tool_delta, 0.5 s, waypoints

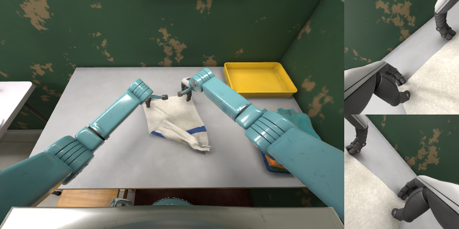R 71 578 504, 0 100 0, -24 0 97, 34, tips 15 23 124, 21 70 125, 4 73 125. L -119 580 457, 0 100 0, 23 0 -97, 23, tips 16 -30 123, 21 -65 124, 4 -71 124. Base. Head 0 56. Camera 593, 0 83 56, 100 0 0

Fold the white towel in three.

R499499505500500500470t502520496i500486497m500490498 L500499504500500500493t500495500i500504500m500505500 B500500500 E500500
